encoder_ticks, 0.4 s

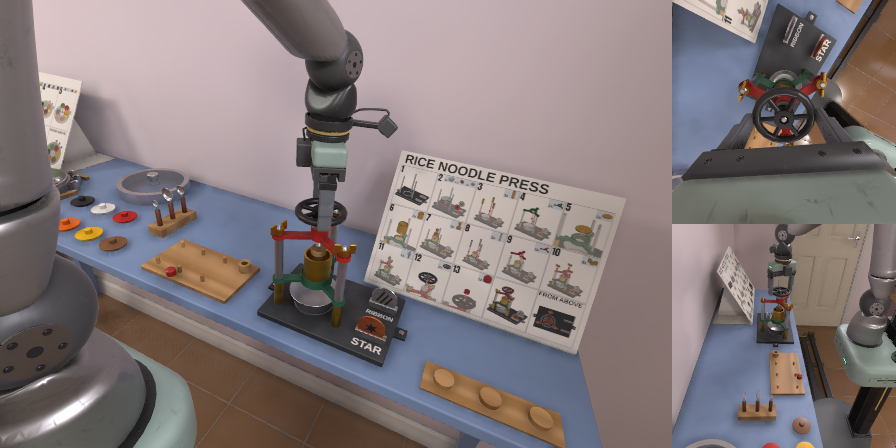R joints 15 5 -3 121 1 55 40, 404 -118 224, 0 1 -100, -85 -53 0, 89. Torso joints 517. Base. Camera -44 -321 490, 80 31 -51, 41 -91 9
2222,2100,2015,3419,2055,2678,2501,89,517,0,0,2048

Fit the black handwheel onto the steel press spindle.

2222,2103,2015,3423,2056,2671,2500,79,517,0,0,2048
